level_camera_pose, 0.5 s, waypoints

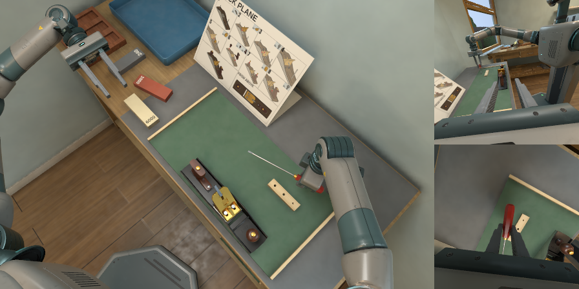R 263 913 276, -2 100 4, -50 2 -87, 23. L -304 763 512, 62 29 -73, -76 0 -65, 48. Base. Camera 1012, 0 92 40, 100 0 0
R566728319498600504450502413023 L424691378562529427424500435048 B500500500

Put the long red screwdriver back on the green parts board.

R576747315499600501424500435013
